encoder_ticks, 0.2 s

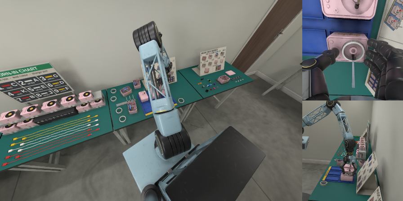R joints 15 50 -32 101 39 40 -56, 592 -418 880, 0 0 -100, 98 -22 0, 69, tips 0 -47 176, 30 44 178, 0 45 178, -30 45 178. Torso joints 557. Camera 1 161 1700, 49 -34 -80, -57 -82 0
2220,2619,1687,3199,2494,2503,1409,69,0,-47,176,30,44,178,0,45,178,-30,45,178,557

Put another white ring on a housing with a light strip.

2210,2591,1671,3201,2473,2528,1425,72,0,-50,176,30,48,179,0,48,178,-30,48,178,557
